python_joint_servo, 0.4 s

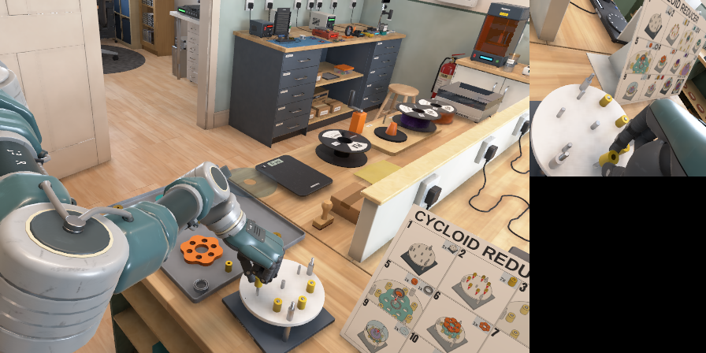R joints 99 100 -121 130 -149 73 -85, 372 -434 121, 4 -4 -100, 65 -76 5, 3, tips 16 33 124, 16 57 126, 7 45 63, -10 43 56, -22 42 51. Torso joints 774. Base. Camera -46 -775 659, 65 56 -51, 70 -70 12
arm.servo_j([1.719, 1.751, -2.119, 2.275, -2.594, 1.267, -1.479])
arm.gripper.move(0.003)
arm.move_thumb(0.016, 0.033, 0.124)
arm.move_index(0.016, 0.057, 0.126)
arm.move_middle(0.007, 0.045, 0.063)
arm.move_ring(-0.010, 0.043, 0.056)
arm.move_little(-0.022, 0.042, 0.051)
torso.move(0.774)
base.move(0.000, 0.000, 0.000)

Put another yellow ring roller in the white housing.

arm.servo_j([1.704, 1.736, -2.136, 2.262, -2.616, 1.249, -1.451])
arm.gripper.move(0.000)
arm.move_thumb(0.018, 0.047, 0.120)
arm.move_index(0.018, 0.044, 0.121)
arm.move_middle(0.006, 0.045, 0.063)
arm.move_ring(-0.010, 0.042, 0.056)
